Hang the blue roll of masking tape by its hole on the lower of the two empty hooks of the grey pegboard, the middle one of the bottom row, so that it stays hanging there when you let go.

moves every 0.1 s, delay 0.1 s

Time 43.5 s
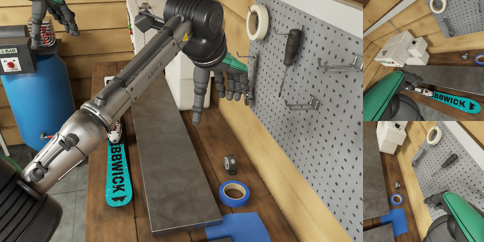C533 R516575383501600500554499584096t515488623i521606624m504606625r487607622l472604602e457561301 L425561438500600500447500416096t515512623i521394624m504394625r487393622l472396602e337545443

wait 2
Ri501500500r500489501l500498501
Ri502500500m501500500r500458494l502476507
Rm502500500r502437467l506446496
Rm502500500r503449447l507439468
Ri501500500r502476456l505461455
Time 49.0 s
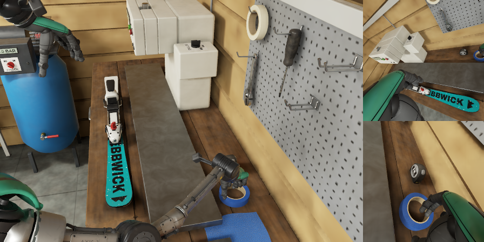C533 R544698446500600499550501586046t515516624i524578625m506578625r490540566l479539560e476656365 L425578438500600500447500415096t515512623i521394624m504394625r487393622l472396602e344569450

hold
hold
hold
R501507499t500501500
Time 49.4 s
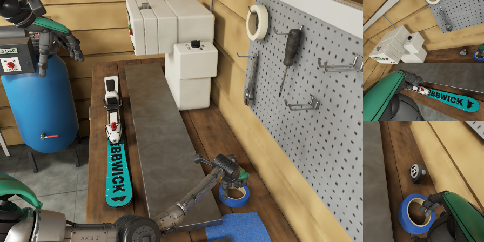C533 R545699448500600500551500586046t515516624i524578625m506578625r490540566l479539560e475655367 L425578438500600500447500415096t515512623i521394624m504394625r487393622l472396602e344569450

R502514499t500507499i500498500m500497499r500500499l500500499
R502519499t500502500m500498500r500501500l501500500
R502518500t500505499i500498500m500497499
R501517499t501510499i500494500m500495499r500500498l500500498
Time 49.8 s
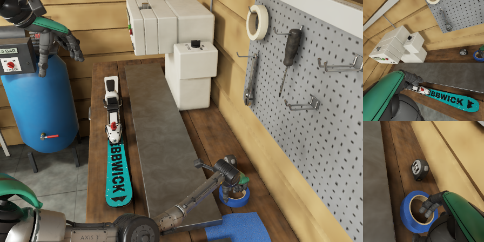C533 R546705448500600499551500586041t515520624i524576625m506575625r490540566l479539559e474655368 L425578438500600500447500415096t515512623i521394624m504394625r487393622l472396602e344569450

R500515499t500500501i500500501m501500500r500499500l500499500
R499513500t500496501i500500501m500501501l500500501
R499511500i500502500r500500501l500500501
R500506500
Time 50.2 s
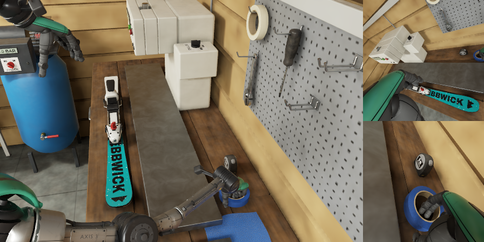C533 R546711448500600500551500586039t515521625i524575626m506574625r490540566l479539559e473656370 L425578438500600500447500415096t515512623i521394624m504394625r487393622l472396602e344569450

hold
Rt500499500
hold
Rt500504500i500498500m500497500
Rt500506500i500496500m500495500
Ri500496500m500495500
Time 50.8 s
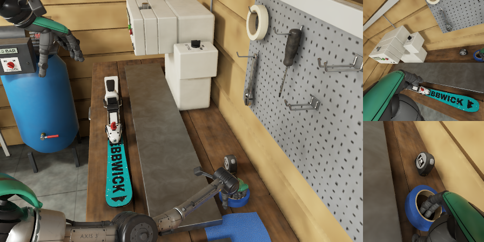C533 R546712448500600500551500586038t515520625i524574625m506573625r490540566l479539559e473656370 L425578438500600500447500415096t515512623i521394624m504394625r487393622l472396602e344569450

Rt500505500i500496500m500495500
Rt500504500i500496500m500495500
Rt500504500i500496500m500495500
Rt500505500i500496500m500495500
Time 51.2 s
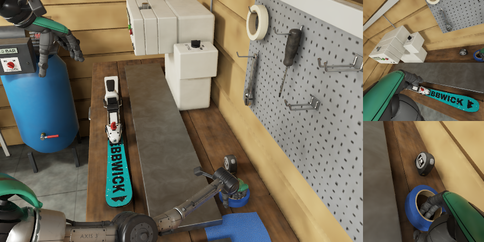C533 R546712448500600500551500586026t515527625i524569625m506567625r490540566l479539559e473656370 L425578438500600500447500415096t515512623i521394624m504394625r487393622l472396602e344569450

Rt500505500i500496500m500495500
Rt500505500i500496500m500495500
Rt500505500i500496500m500495500
Rt500500499i500496500m500500499
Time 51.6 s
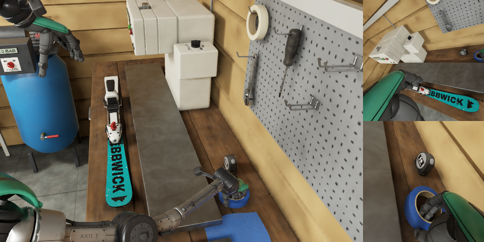C533 R546712448500600500551500586017t515531625i524564625m506562626r490540566l479539559e473656370 L425578438500600500447500415096t515512623i521394624m504394625r487393622l472396602e344569450

Ri500495500
Rt500508498i500498499m500495498
Rt501518495i499495498m500491497r500501498l500500498
R500499500t501521494i499495498m500491497r500500497l501500497
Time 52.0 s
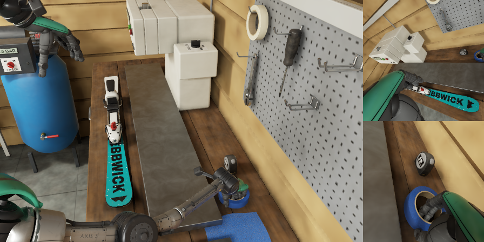C533 R546712448500600500551500586016t515531624i524562625m506561625r490540566l479539559e473656370 L425578438500600500447500415096t515512623i521394624m504394625r487393622l472396602e344569450

R501492500t501519494i499494498r500500497
R502483499m499490496r500500497l501501497
R503471497501500499500i499492497r500500497
R502464494503501496500r500500497l500500498
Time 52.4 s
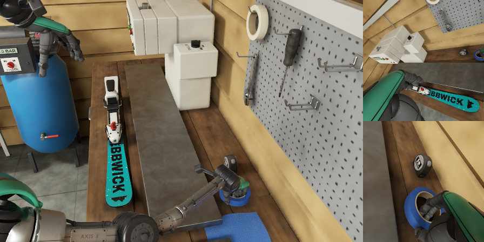C533 R546708447500600500551500586014t516533624i524563625m506562626r490540562l479540556e474656369 L425578438500600500447500415096t515512623i521394624m504394625r487393622l472396602e344569450

R500459491505503492500t502519494i498491497m499488495r500500497l500500498
R497458487507504488500t502521493i498490497l500500498
R495460485508505485500t502523492i498489497m500487494r500501497l500501498
R493463485509505484500l500501498
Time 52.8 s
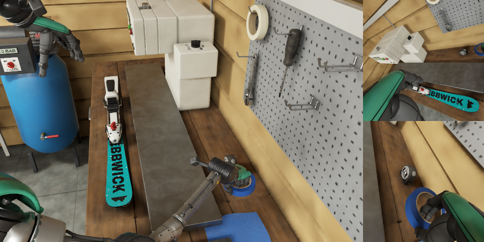C533 R547692443514599507553487584013t516533624i523563625m506561626r490540559l479540553e475659357 L425578438500600500447500415096t515512623i521394624m504394625r487393622l472396602e344569450

R493464485509505484500i499488496
R492465484509505484500t501522492r499501499l500501499
R492466483509505483500
R492467483509504483500
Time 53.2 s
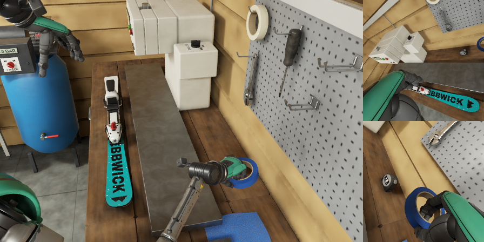C533 R544677437537591517554464576013t516533624i523563625m507561626r490541557l478541551e474664341 L425578438500600500447500415096t515512623i521394624m504394625r487393622l472396602e344569450

R491467483509505483500i499489496r500501499
R491468482509505484500
R491469482508505484500
R492469482508505483500
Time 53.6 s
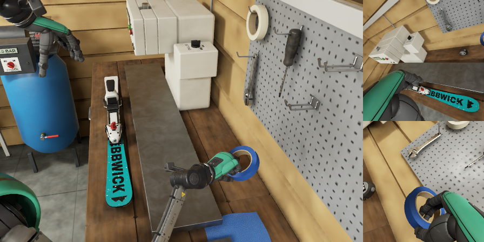C533 R541663431559577525547442567013t516533624i524562625m507561626r490542556l478542551e469667330 L425578438500600500447500415096t515512623i521394624m504394625r487393622l472396602e344569450

R492469482509506483500
R492470482509506483500
R492469483508505483500
R492469483508505483500
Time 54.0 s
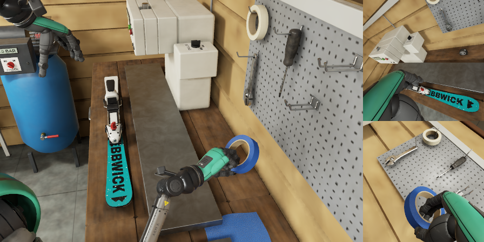C533 R539650423577557528536425555013t516533625i524562625m507561626r490542556l478542551e461674325 L425578438500600500447500415096t515512623i521394624m504394625r487393622l472396602e344569450

R492469483509505484500
R493470484509506484500t502522492i498490497m498486494r500501500
R493469485509506483500
R493468486509505483500
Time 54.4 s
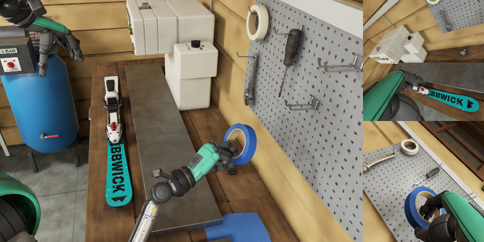C533 R536636417590535528520412543013t516533625i524562625m507561626r490543556l478542551e451682327 L425578438500600500447500415096t515512623i521394624m504394625r487393622l472396602e344569450

R494467487509505483500
R495465488508505483500
R496464490507504486500e489507528
R498464492506503489500e501501520
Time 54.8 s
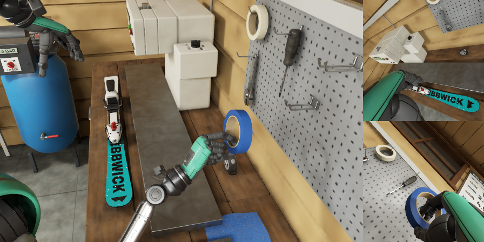C533 R534622411596509525501405531013t516533625i524563625m506560625r490543556l478542551e441689338 L425578438500600500447500415096t515512623i521394624m504394625r487393622l472396602e344569450

R500468495504502493500e510496510
R501476497
R501486498
R500494499
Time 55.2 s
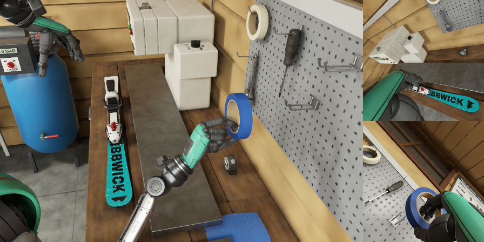C533 R534610409597500523494404527013t517533625i524563625m506560625r490543556l478542551e444688342 L425578438500600500447500415096t515512623i521394624m504394625r487393622l472396602e344569450

R499499500500500499500
hold
hold
R507500504t500522491
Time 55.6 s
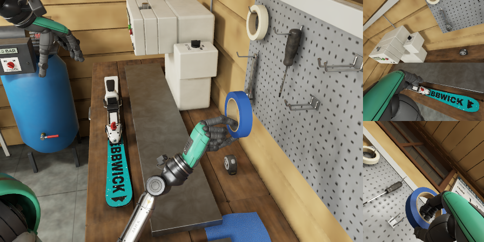C533 R534609409597500523493404527013t517533625i524563625m506560625r490543556l478542551e445687342 L425578438500600500447500415096t515512623i521394624m504394625r487393622l472396602e344569450

R515501507
R523502511
R529503514
R535503517
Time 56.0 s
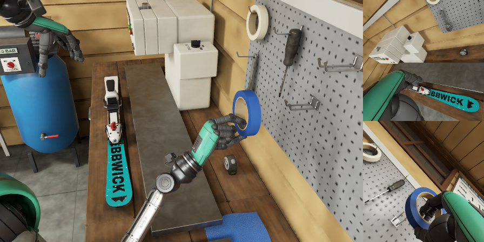C533 R541610412597500522493404527013t516533624i523562625m506560625r490543556l478542551e447686346 L425578438500600500447500415096t515512623i521394624m504394625r487393622l472396602e344569450

R540503519
R541503518
R540503516
R534502513
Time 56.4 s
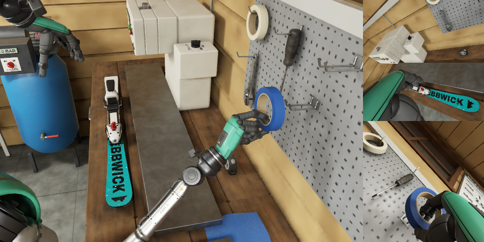C533 R557611419597500522493404527013t516532624i523562625m506560625r490543556l478542551e452682361 L425578438500600500447500415096t515512623i521394624m504394625r487393622l472396602e344569450

R529501509
R524501506
R521501505
R518504504
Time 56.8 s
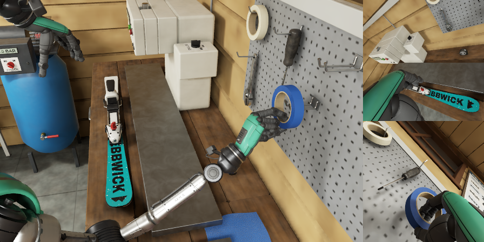C533 R569612423597500522493404527013t516532624i523562625m506560625r490543556l478542551e454674375 L425578438500600500447500415096t515512623i521394624m504394625r487393622l472396602e344569450

R516508504
R512513503t500522492m499487493
R509516503
R505515501
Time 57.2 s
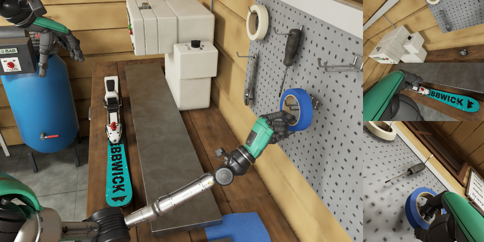C533 R575616424598500522494404527013t516532624i523562625m505559625r490543556l478542551e455669382 L425578438500600500447500415096t515512623i521394624m504394625r487393622l472396602e344569450

R502512500
R501507499
hold
hold
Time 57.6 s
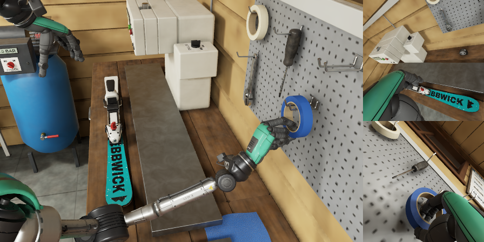C533 R576620425598500522493404527013t516532624i523562625m505559625r490543556l478542551e454668384 L425578438500600500447500415096t515512623i521394624m504394625r487393622l472396602e344569450

hold
R500502500t499512497i500495498m500494497
Rt499500500i500499500m500499500
R500502500t500499500i500501500m500501500
Rt500499500i500501500m500501500
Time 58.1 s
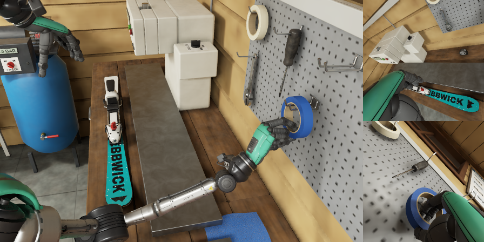C533 R576621424598500522493404527016t516531625i523563625m505560625r490543556l478542551e454668384 L425578438500600500447500415096t515512623i521394624m504394625r487393622l472396602e344569450

Rt500498500i500502500m500502500
R499501500t500497500i500502500m500502500
R494501499t500492500i500508500m500510500r500498503l500499501
R488500497t500488499i500515499m501516499r500497504l501498505
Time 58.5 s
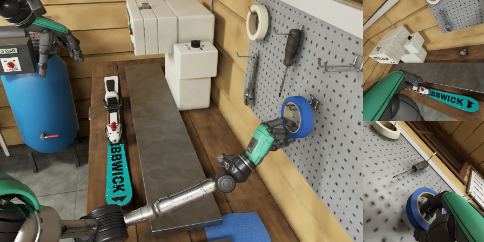C533 R576621424598500522494404527021t516528625i523566626m505563625r490543556l478542551e454668384 L425578438500600500447500415096t515512623i521394624m504394625r487393622l472396602e344569450

R479499495t500484500i500520499m501519500r500498507l500499504e484516496
R470499493t499482500i500518500m501518500l500499503e479521491
R462501491t499482500i500516500m501516500r500500504l500500502e475527483
R457502490t500482500i500515500m500516500
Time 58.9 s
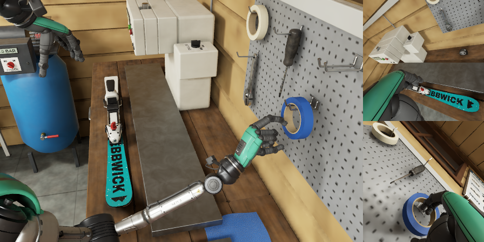C533 R566622422598500522494404527062t515510625i523588625m506585625r490540563l478540556e448674381 L425578438500600500447500415096t515512623i521394624m504394625r487393622l472396602e344569450

R458503490t500483499i500513500m500517500r500500502l500500502
R462503491t500487498m500514500r500500502
R471503493i500505499l500500502
R479503495
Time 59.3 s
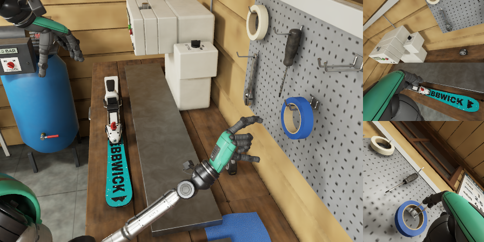C533 R550623419597500522494404527096t515490624i524604625m506605626r490540566l478540558e438685371 L425578438500600500447500415096t515512623i521394624m504394625r487393622l472396602e344569450

R489501497l501500501
hold
hold
Rl500499501
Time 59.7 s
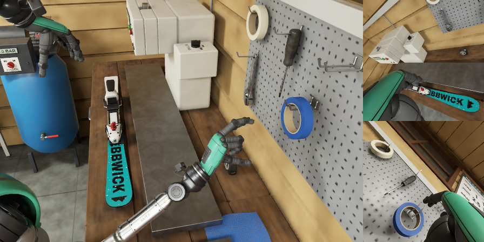C533 R546624418597500522493404527096t515488623i524606624m506607625r490540566l479540559e434688368 L425578438500600500447500415096t515512623i521394624m504394625r487393622l472396602e344569450

hold
hold
hold
hold
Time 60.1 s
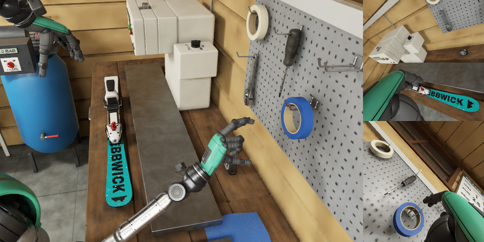C533 R546624418597500522493404527096t515488623i524606624m506607625r490540566l478539560e434687368 L425578438500600500447500415096t515512623i521394624m504394625r487393622l472396602e344569450

hold
hold
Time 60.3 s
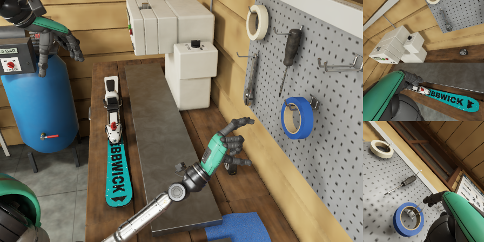C533 R546624418597500522493404527096t515488623i524606624m506607625r490540566l478539560e434687368 L425578438500600500447500415096t515512623i521394624m504394625r487393622l472396602e344569450

hold
hold
hold
hold
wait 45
done
